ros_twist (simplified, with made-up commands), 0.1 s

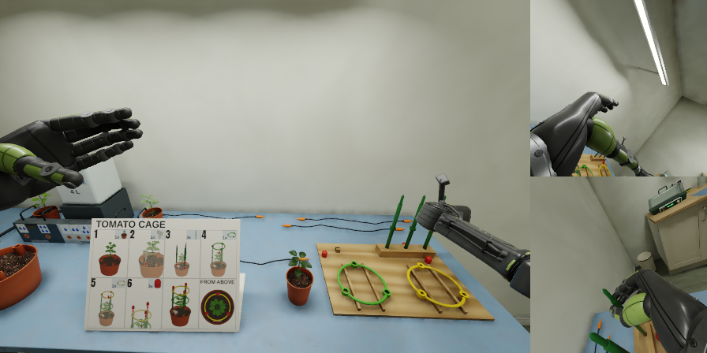R 511 -787 1043, 75 -51 -42, -57 -82 -1, 8, tips 15 35 124, 21 59 125, 4 58 125, -10 40 66, -21 39 60. L 400 75 1380, -33 -94 7, -90 29 -34, 96, tips 15 12 123, 21 -106 124, 4 -106 125, -13 -107 122, -28 -104 102. Base. Head -18 25. Camera 111 -31 1451, 86 -28 -43, -31 -95 0

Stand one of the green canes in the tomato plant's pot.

right_twist: {linear: {x: 0.001, y: -0.005, z: 0.040}, angular: {x: 0.00, y: 0.00, z: 0.00}}
right_gripper: {position: 0.000}
right_thumb: {thumb_x: 0.000, thumb_y: 0.000, thumb_z: 0.000}
right_index: {index_x: 0.000, index_y: 0.000, index_z: 0.000}
right_middle: {middle_x: 0.000, middle_y: 0.000, middle_z: 0.000}
right_ring: {ring_x: 0.000, ring_y: 0.000, ring_z: 0.000}
right_little: {little_x: 0.000, little_y: 0.000, little_z: 0.000}
left_twist: {linear: {x: 0.000, y: 0.000, z: 0.000}, angular: {x: 0.00, y: 0.00, z: 0.00}}
left_gripper: {position: 0.096}
left_thumb: {thumb_x: 0.000, thumb_y: 0.000, thumb_z: 0.000}
left_index: {index_x: 0.000, index_y: 0.000, index_z: 0.000}
left_middle: {middle_x: 0.000, middle_y: 0.000, middle_z: 0.000}
left_ring: {ring_x: 0.000, ring_y: 0.000, ring_z: 0.000}
left_little: {little_x: 0.000, little_y: 0.000, little_z: 0.000}
cmd_vel: {linear: {x: 0.000, y: 0.000}, angular: {z: 0.00}}
head: {pan: 0.00, tilt: 0.00}
